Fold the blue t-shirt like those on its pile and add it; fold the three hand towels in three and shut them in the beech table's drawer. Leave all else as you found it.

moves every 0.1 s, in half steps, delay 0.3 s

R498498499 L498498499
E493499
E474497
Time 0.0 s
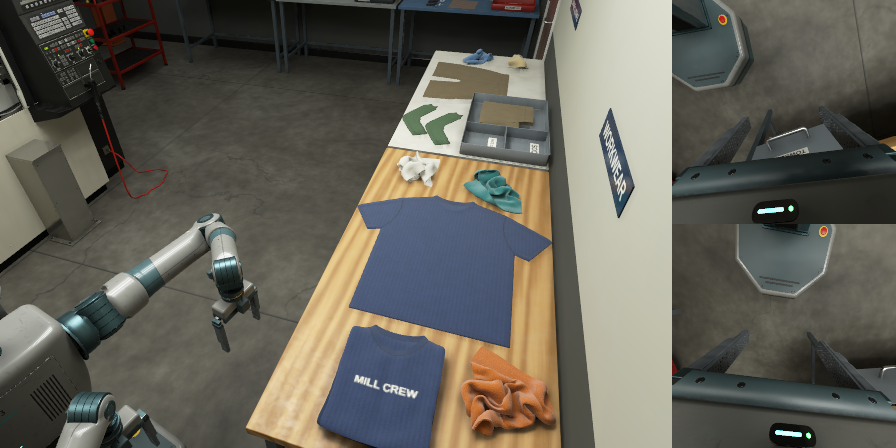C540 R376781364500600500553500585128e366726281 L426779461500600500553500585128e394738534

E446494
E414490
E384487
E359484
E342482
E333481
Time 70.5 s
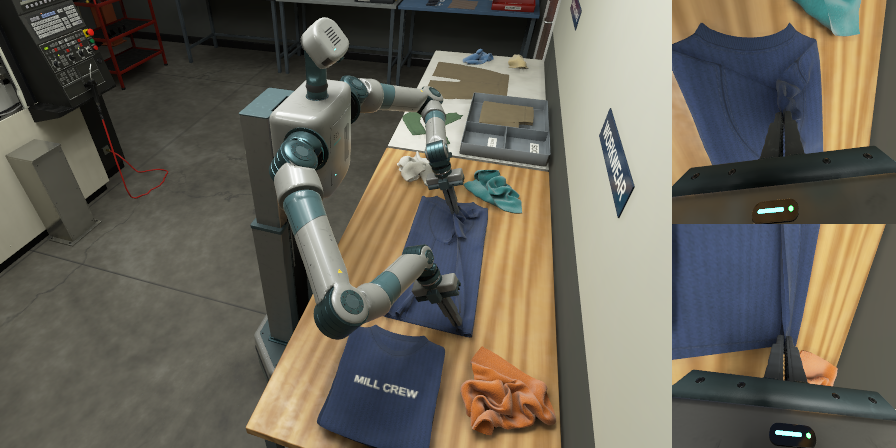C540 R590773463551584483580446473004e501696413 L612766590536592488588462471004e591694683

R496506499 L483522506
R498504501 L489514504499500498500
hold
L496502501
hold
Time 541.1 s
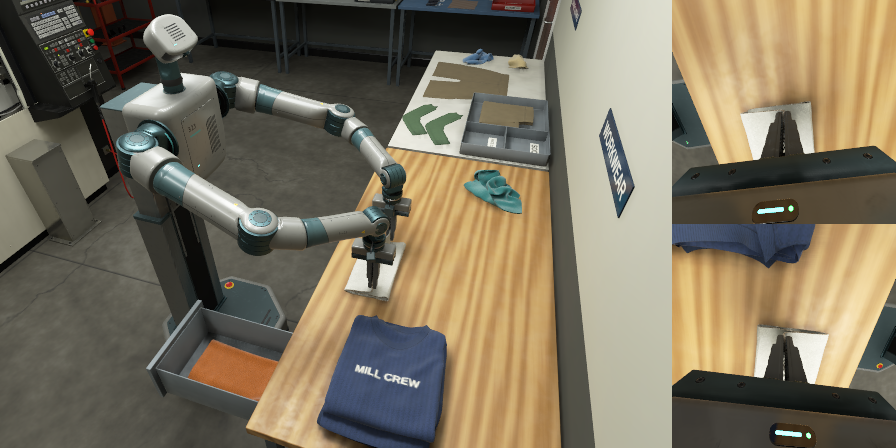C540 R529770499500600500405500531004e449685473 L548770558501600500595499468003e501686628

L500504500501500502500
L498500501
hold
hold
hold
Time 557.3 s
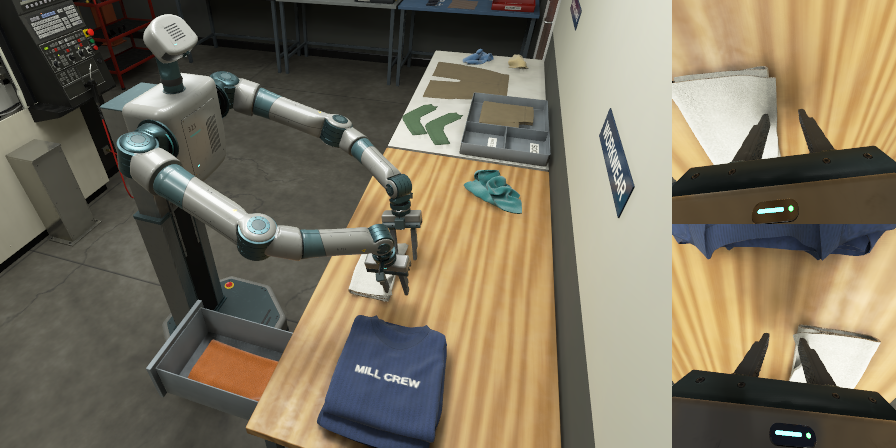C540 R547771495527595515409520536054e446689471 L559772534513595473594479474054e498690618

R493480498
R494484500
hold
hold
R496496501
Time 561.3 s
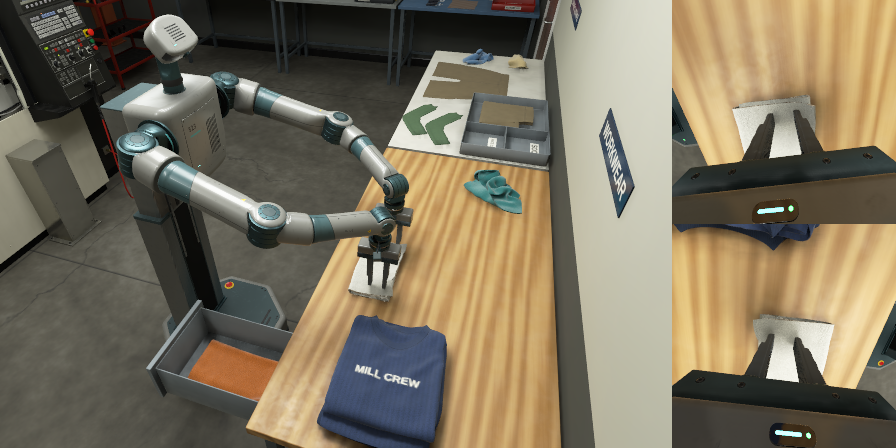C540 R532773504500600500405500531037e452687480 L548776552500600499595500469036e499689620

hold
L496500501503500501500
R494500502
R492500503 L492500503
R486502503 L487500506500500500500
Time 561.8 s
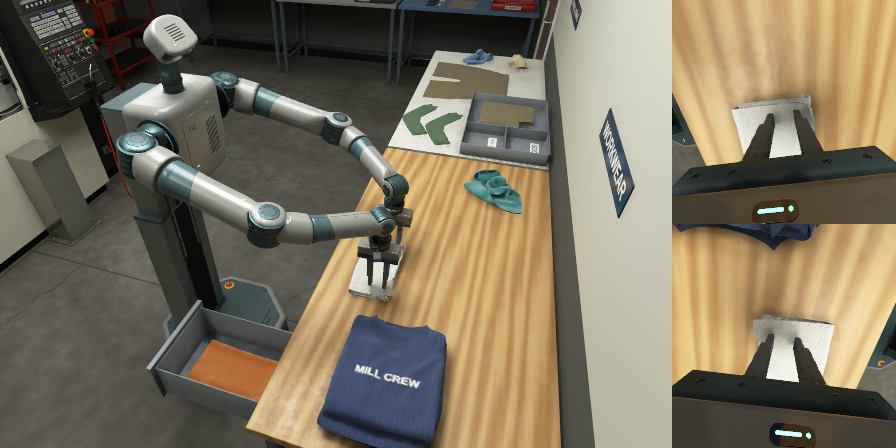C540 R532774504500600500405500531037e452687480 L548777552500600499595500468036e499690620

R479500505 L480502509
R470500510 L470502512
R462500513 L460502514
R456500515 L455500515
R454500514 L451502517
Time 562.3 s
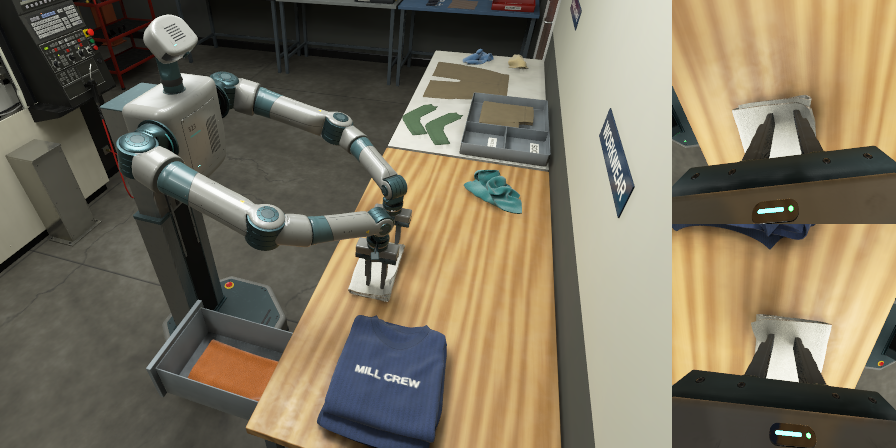C540 R530774505500600500405500531037e450687477 L546777553500600500595500468036e499690622

R453500516 L451502519
R453502516 L450502519
R451502517 L450502519
R453502516 L449504517
R453502516 L449504517
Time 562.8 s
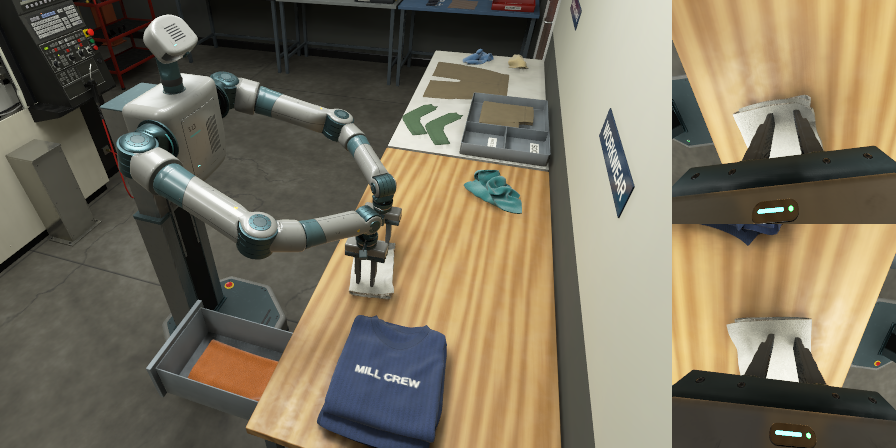C540 R522774508500600500405500531037e447688471 L538777555501600500595499468036e500691629

R453502516 L449502517
R453502516 L449502517
R453502516 L450504519
R453502516 L450504519
R453502516 L450504519
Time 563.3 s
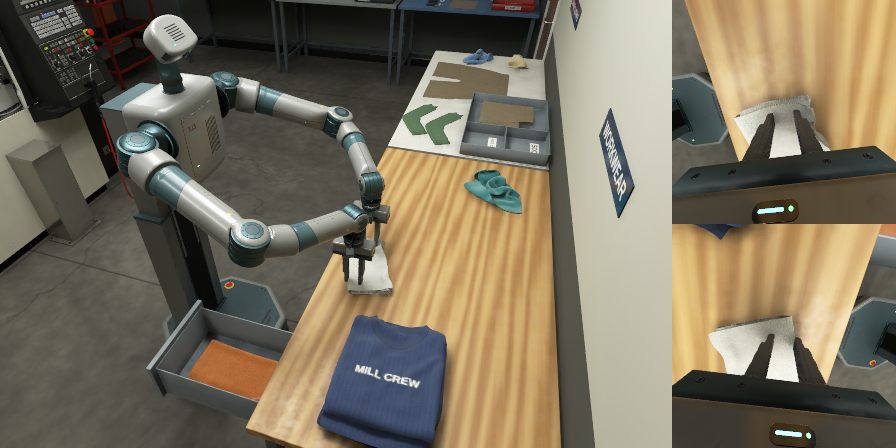C540 R512775511500600500405500531037e442690465 L528777559501600500595499468036e500692637

R453502516 L450504519
R453502516 L449504517
R456502515 L453504516
R462502513 L458504514
R472502510 L468504511
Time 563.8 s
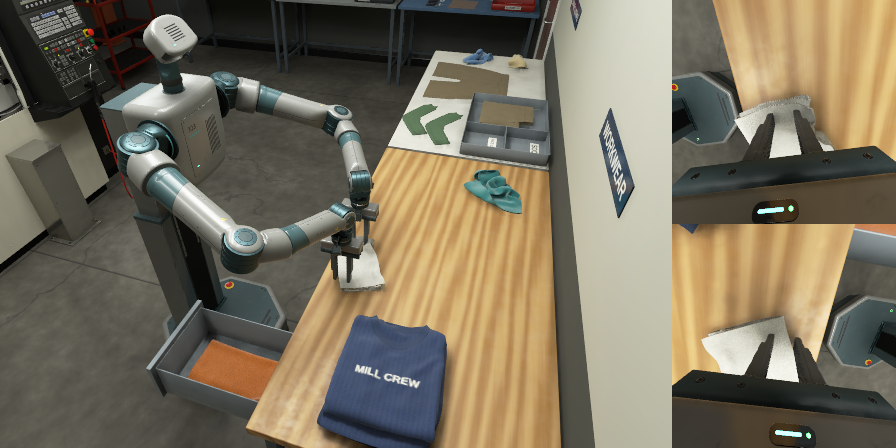C540 R502776514500600500405500531037e438691461 L519777562501600500595499468036e499693643

R479502507 L476504510
R487502505 L484504508
hold
R494500502500500500497
R496500501500500500509
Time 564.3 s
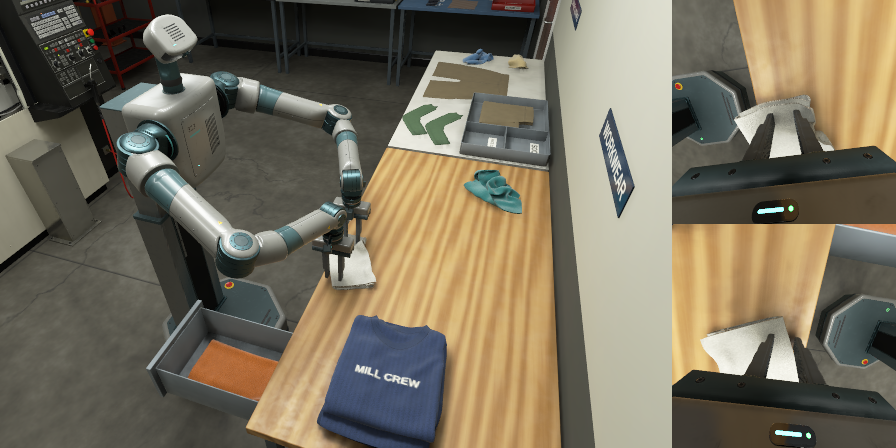C540 R496777516500600500405500531037e436693458 L512777564501600500595499468036e498694647

hold
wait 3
R500494500
R500490500500498500500
R503480501500494500500
R506472500500492500500
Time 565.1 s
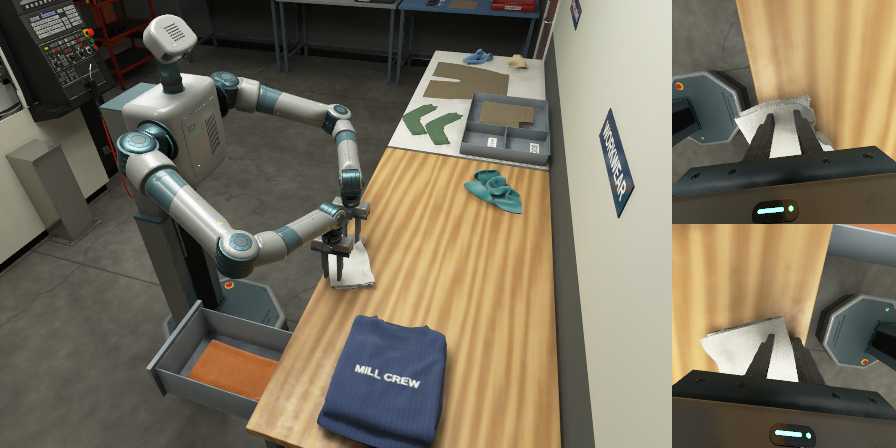C540 R495777517500600500405500531036e435693458 L512777564500600500595500468036e498694647

R511470501500488500500
R517472501500486500500
R523482500500482500500
R527488499500482500500
R532492502500480500500
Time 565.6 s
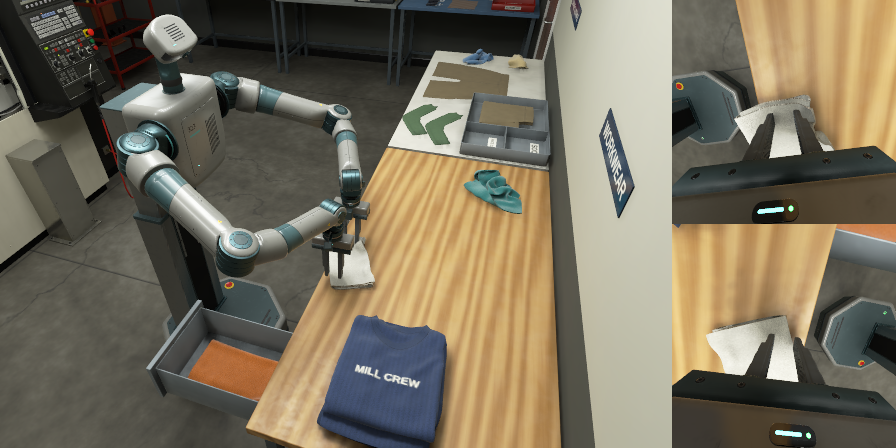C540 R496773516500600500404500527036e436691458 L512777564500600500595500468036e498694647

R538494500499480498500
R540494501499480498500
R542496500499480498500
R540496501500480500500
R539498502500480500500
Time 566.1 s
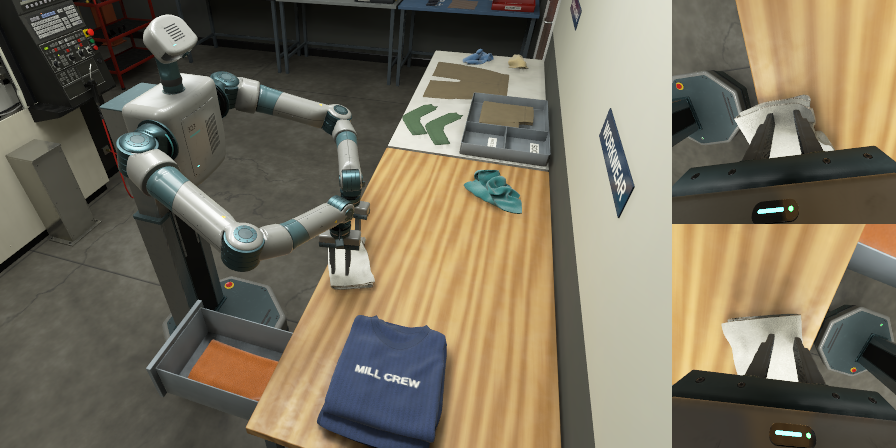C540 R503771516500600500401500514036e440689461 L512777564500600500595500468036e498694647

R535504503500482500500
R532512502499484498500
R528520503499488498500
R522526501499490498500
R515522501
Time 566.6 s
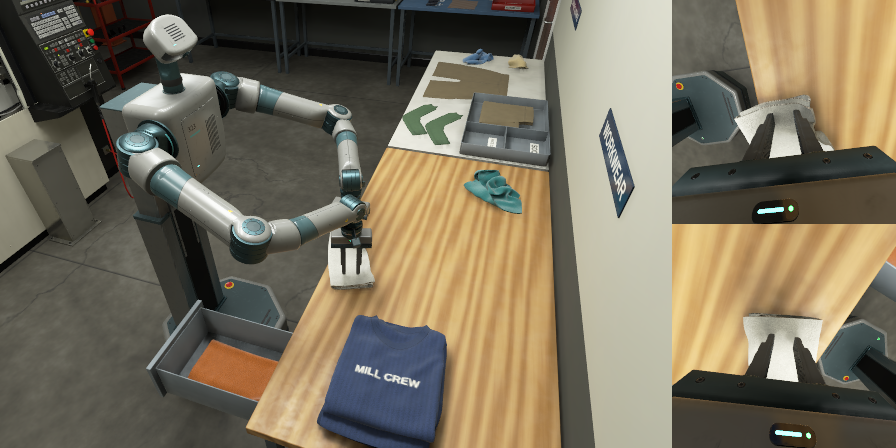C540 R511771517499600500400499500036e444688466 L512777564500600500595500468036e498694647

R509514501499496498500
R504506501
hold
hold
R498498501500500500500
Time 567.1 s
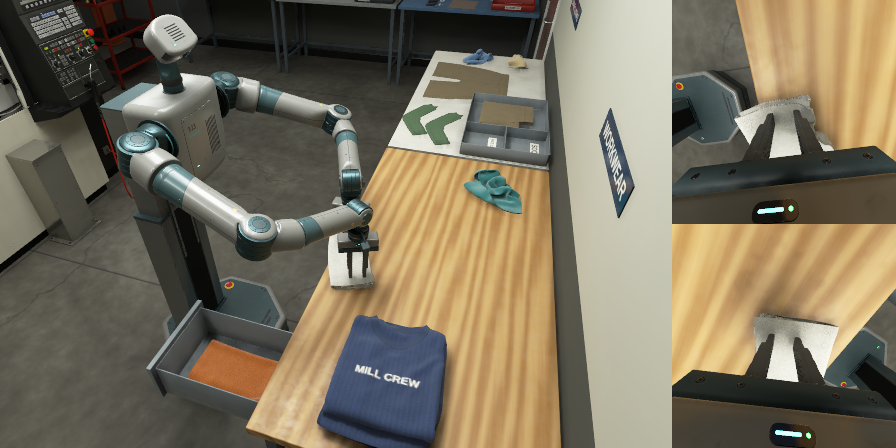C540 R516775517500600500400500493036e446690471 L512777564500600500595500468036e498694647

hold
hold
hold
hold
R500498500
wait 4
R498500501
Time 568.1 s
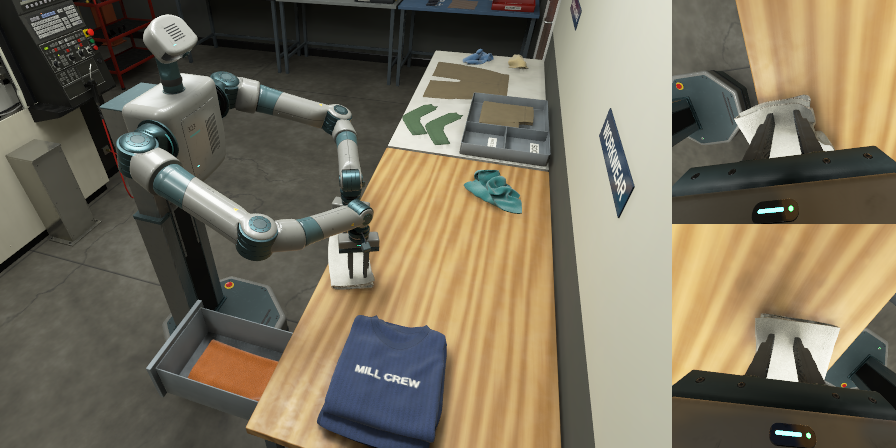C540 R517776517500600500400500492036e446690471 L512777564500600500595500468036e498694647

R496502501
hold
hold
hold
hold
R498502501
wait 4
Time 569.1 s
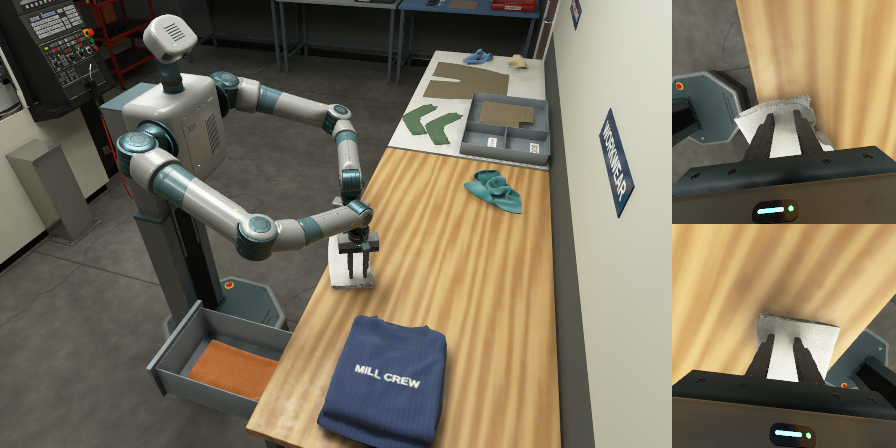C540 R517776517500600500400500492036e446691471 L512777564500600500595500468036e498694647

hold
hold
R498502501
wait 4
R497502499
hold
R496502499
R491502499500502500500
R484502497500506500500
R477502495501510502500
R473502494499512503500
R468502494499514503500
R467502496500516500500
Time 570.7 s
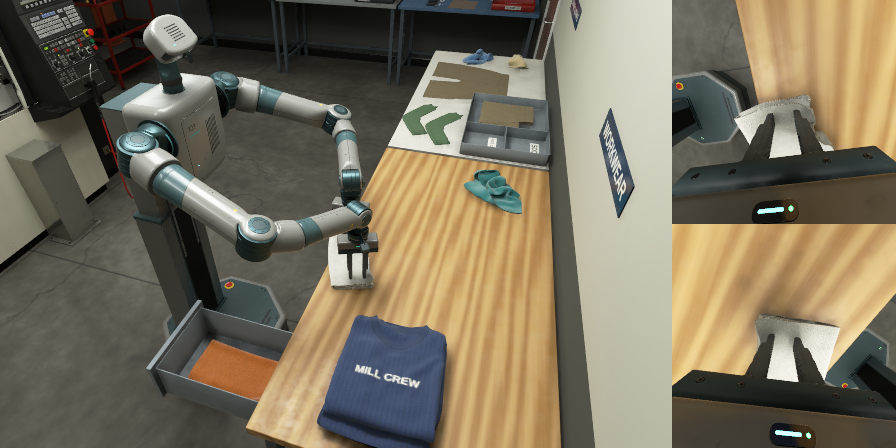C540 R516777517501600500400501493036e446691471 L512777564500600500595500468036e498694647

R467502496500516500500
R467502496500516500500
R465504497501516502500
R466504499501516502500
R466502499501516502500
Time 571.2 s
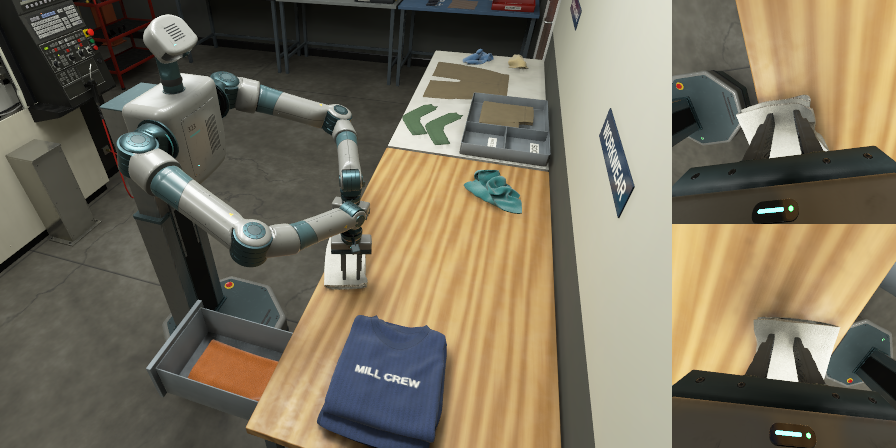C540 R510777516500600500400500503036e443692466 L512777564500600500595500468036e498694647

R468502498499516503500
R466502501499516503500
R466504501500516500500
R466504501500516500500
R467504503500516500500
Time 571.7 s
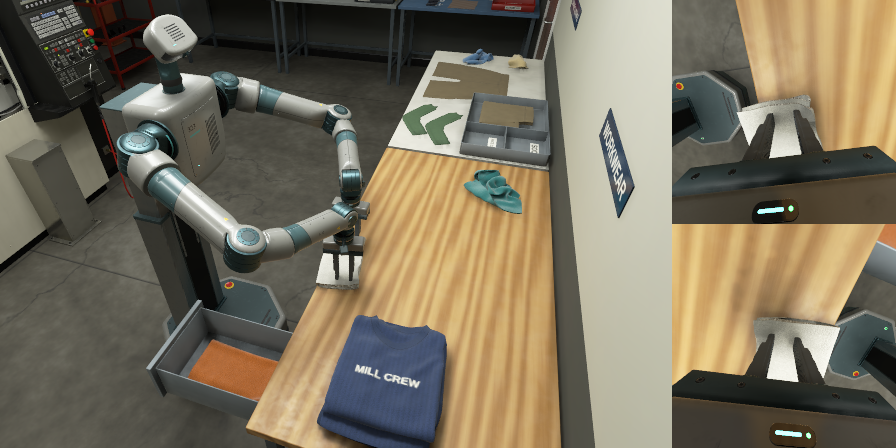C540 R504777516500600500401500515035e439693463 L512777564500600500595500468036e498694647

R472504503501516502500
R475504502501514502500
R480504503501510502500
R484504501499506503500
R487504500499504503500
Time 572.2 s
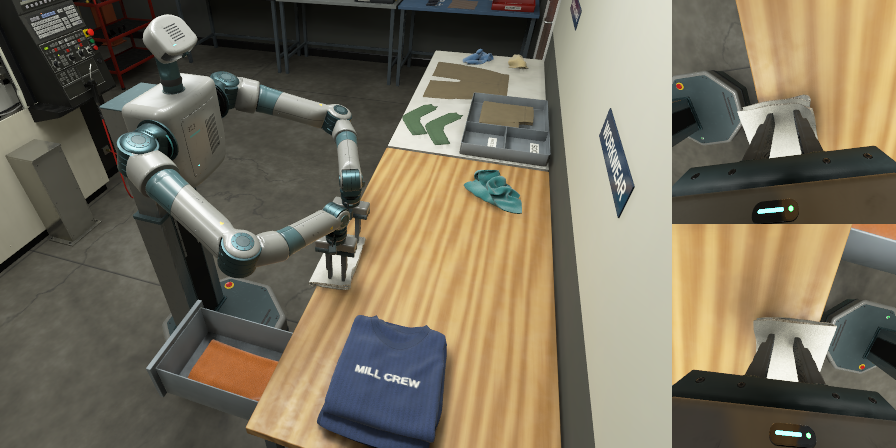C540 R498777516500600500403500526035e436694459 L512777564500600500595500468036e498694647

hold
hold
hold
R496500499500500500500 L497500503500500500500
R496496499499500498503 L497496503499500498500
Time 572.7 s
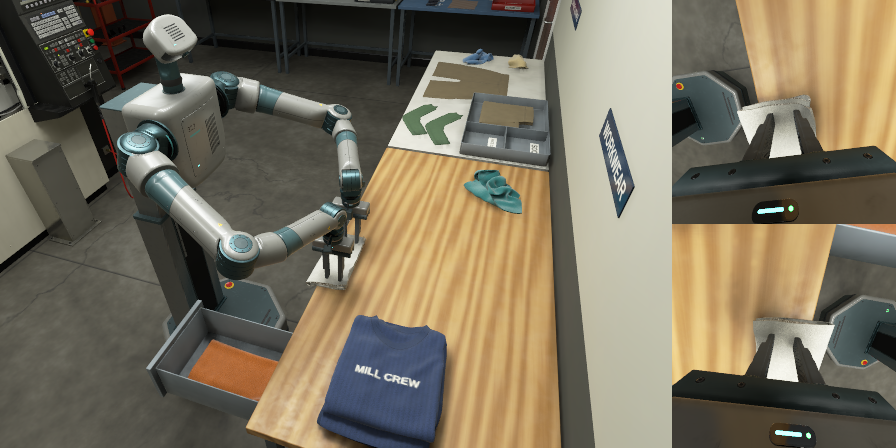C540 R496777516500600500405500531035e435695459 L512777564500600500595500468036e498694647

R497488499498500494500 L499488503498500494500
R499480498497502491500 L501480502497500491503
R501470497495502487500 L502472499495500487500
R501464497494502483504 L504466499495500485505
R501466497494500481500 L504468499496500482500
R501474497494500481503 L503474501495500480504
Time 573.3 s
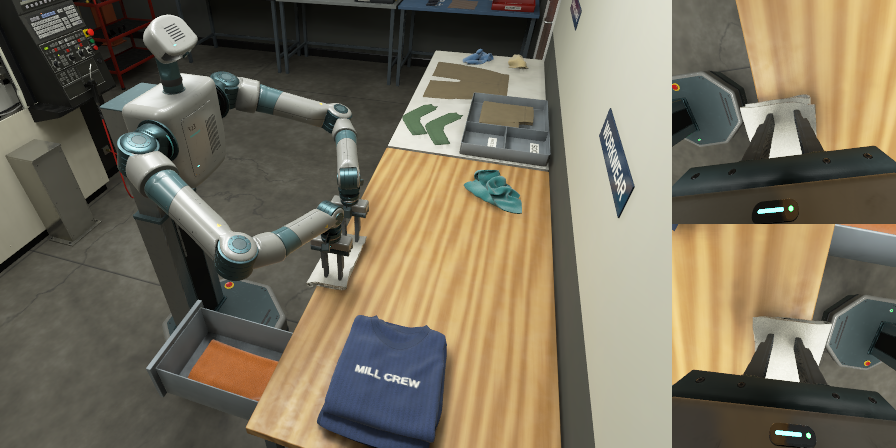C540 R496775516503600499405503531038e435694458 L512775564504600498595496468039e498694648

R497482499494500481500 L499482503494500481500
R493486498494500481504 L493486504493500479504
R485488499491500480500 L487488506493500479500
R479488501493500479504 L482488508493500479504
R473488501493500479500 L476488510494500481500
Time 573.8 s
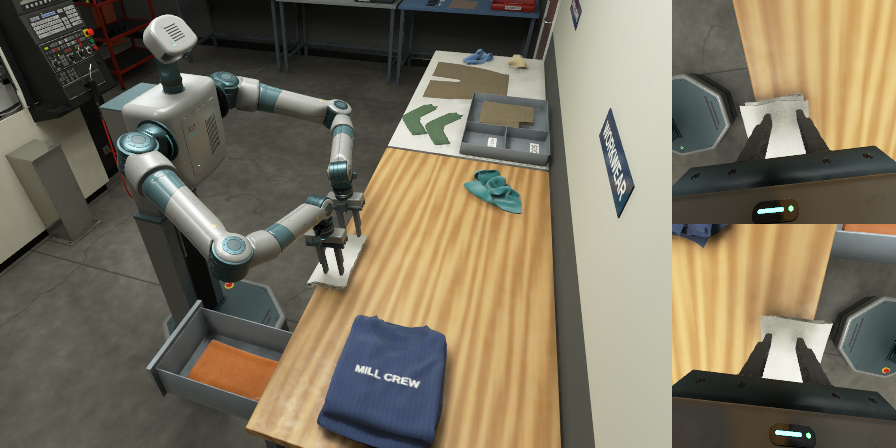C540 R497770516517598495407518531049e432692454 L513770564517598494593482469050e499692652

R471488501494500481504 L472488512494500481504
R467488503494500481500 L470488512494500481500
R465490503494500481504 L468488513494500481504
R463490504494500481500 L467490513494500481500
R463492504494500481504 L465492514494500481504
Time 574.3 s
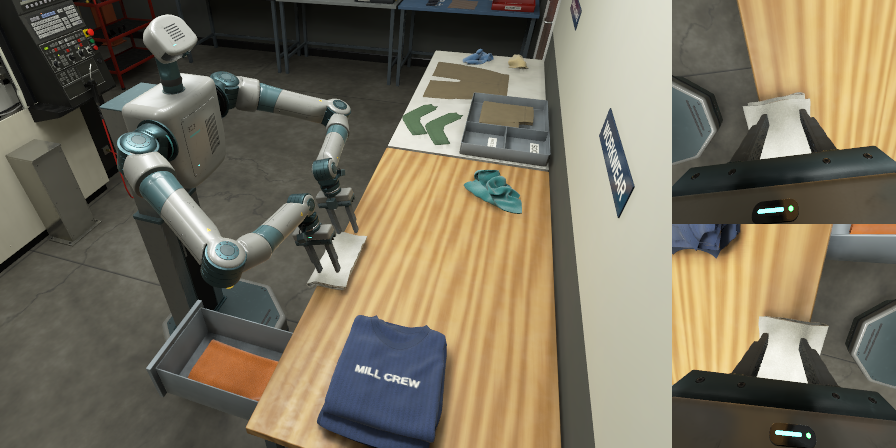C540 R491767516532594489411534530057e427694450 L508767566533594489589466470058e497694657

R463492504494500481500 L465494514494500481500e492516509
R463492504493500479504e486514496 L468492513493500479503e494516506
R468494505493500479500 L470494512493500479500
R470494506493500479500 L472494512493500479503
R473496507494500481500 L476496510494500481500
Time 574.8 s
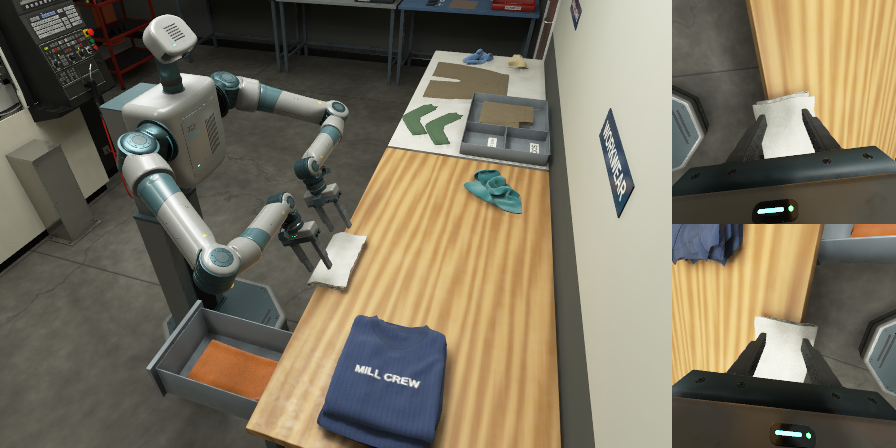C540 R484766516545588485417548528069e423697448 L501766569546588485583452472069e496697660

R475498508494500481504 L477498508494500481500
R477502508494500481500 L477502508495500480500
R477506508493500479500 L475506508495500480503
R477508508493500479500 L477508508493500479500
R475512508493500479504 L475512508493500479500
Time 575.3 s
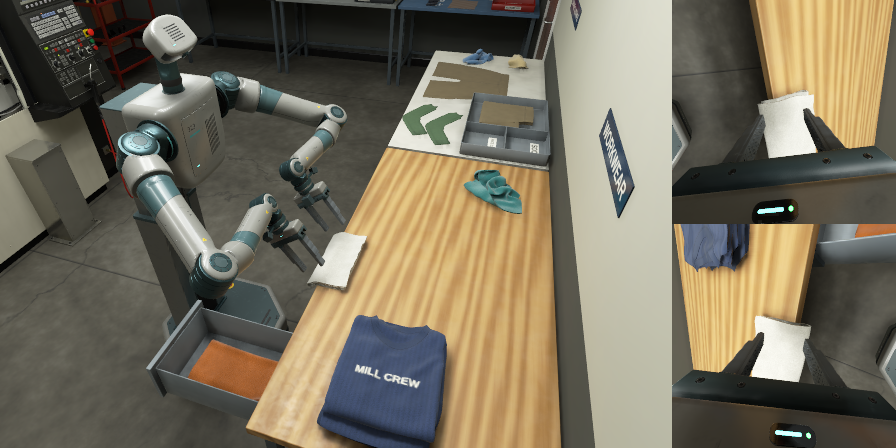C540 R479765518557580481424559526073e421701448 L497765571556580481576440474072e494701660

R477514508494500481500 L477516508493500479500
R477518508494500481500 L477518508494500481504
R479520507494500481500 L479520505494500481500
R479522507493500479503 L479522507493500479500e480536492
R481522506493500479500 L481522506493500479500
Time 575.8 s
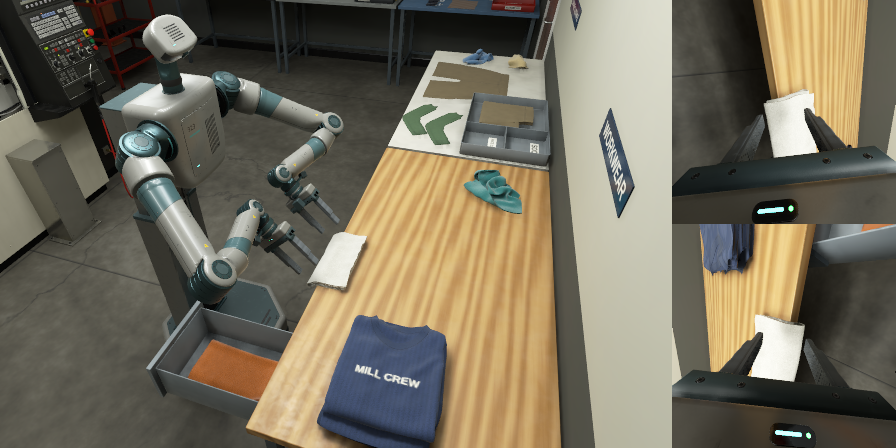C540 R475768519568570478433571522077e418709451 L492768572568570477566429478079e490709660

R483522506493500479500e490534520 L483522506493500479504
R485524505493500479500 L487522505494500481500
R489522504493500479504 L489524504494500481500
R492522503494500481500 L492522503494500481500
R499522503494500481504 L496522501494500481505e471536501
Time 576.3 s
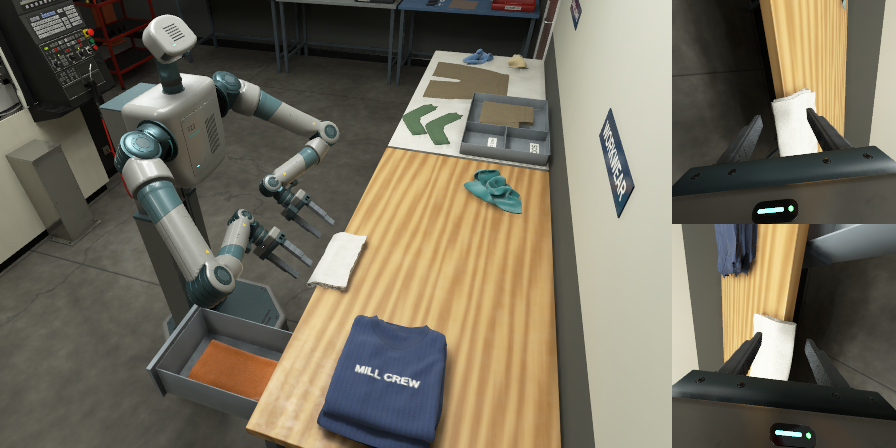C540 R471772520577559475445581519080e415717454 L489773574577558474555419481083e486717658

R509524497494500483500 L509524497494500483500
R525526492495500485500 L523526492495500485500
R538520487496500489500 L538520487495500487500
R544514485497500491500e511494502 L545514485497500491500
R545506485e516486499 L547504484498500494500
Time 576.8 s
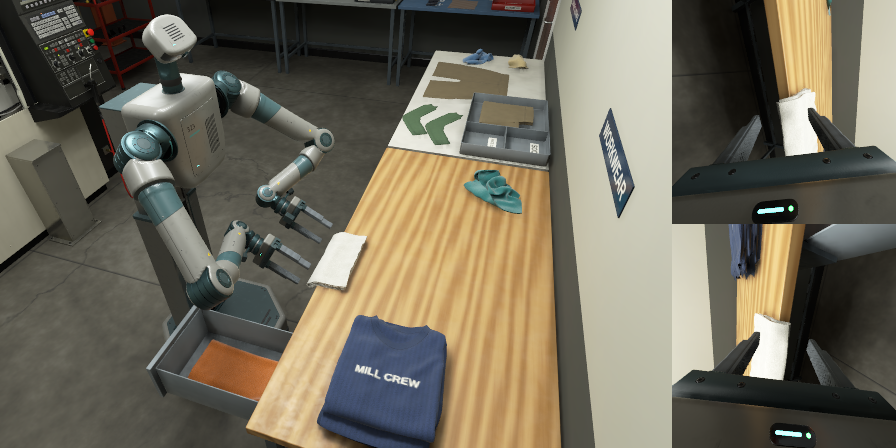C540 R471778520584546472456589515088e413723458 L489778574584547472544411485088e481724658

R545500485 L545500485
R540498486 L540496486
R534496488 L532496489
R523498492 L523496494
R515496495 L516498497
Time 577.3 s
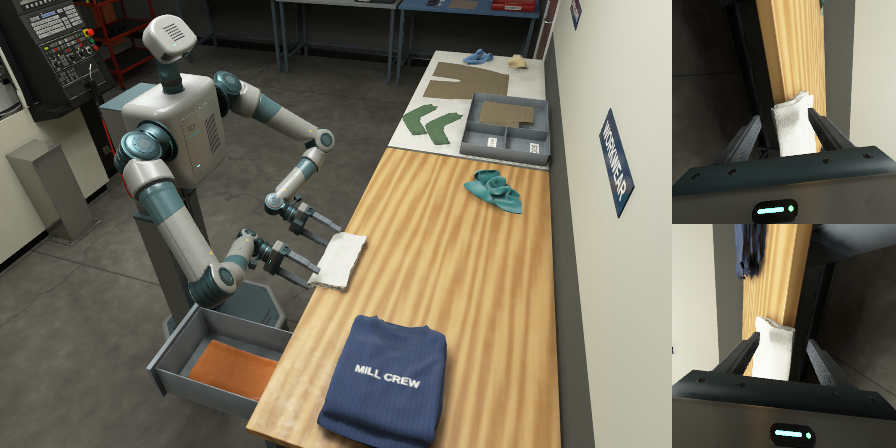C540 R480780517587541471461591513088e414723458 L498780570587541471539409487088e481724657

R508496497 L508498497
hold
hold
hold
hold
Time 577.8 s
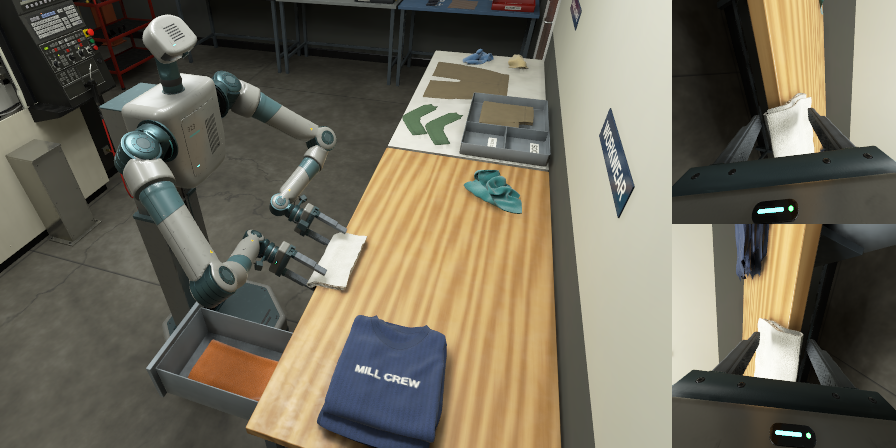C540 R485780516586541471461591513088e415721457 L503780569586541471539409487088e482722658

hold
L500498500
Le504494494
hold
hold
L498500501
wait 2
R498496501500500500496 L498498501500500500497
R498496501500500500486 L496496501500500500486
R497492503 L494492502
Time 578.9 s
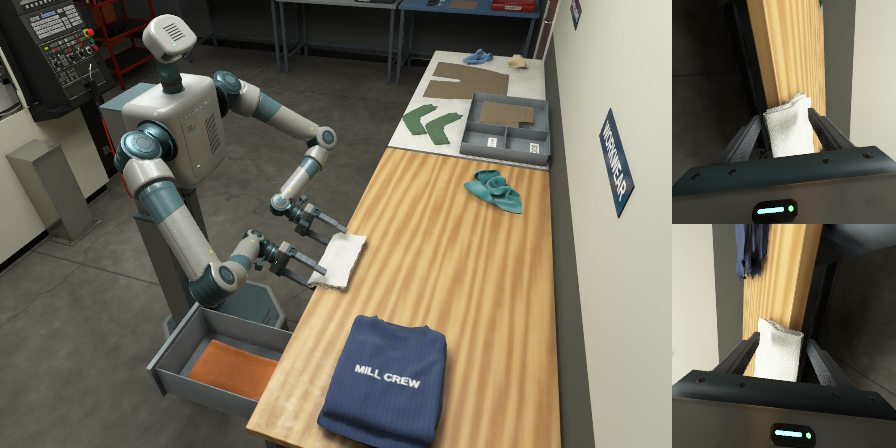C540 R485780516586541471461591513088e415720457 L503780569586541471539409487088e483721657

R495490504499500498486 L494488502499500498486
R495488504 L492486503
R492488503497500499487 L492486501499500498488
R492488503 L490488501
R492488503500500500488 L492490501500500500488
